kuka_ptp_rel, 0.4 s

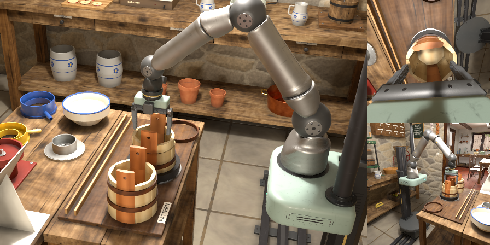R joints -6 30 -13 104 9 47 81, 547 -37 178, 0 0 -100, -100 5 0, 108. Torso joints 501. Base. Camera 187 1356 1042, 15 -85 -50, -98 -20 4

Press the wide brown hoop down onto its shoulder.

PTP_REL {A1 -0.64, A2 1.53, A3 -0.96, A4 -2.61, A5 0.89, A6 1.44, A7 4.08}
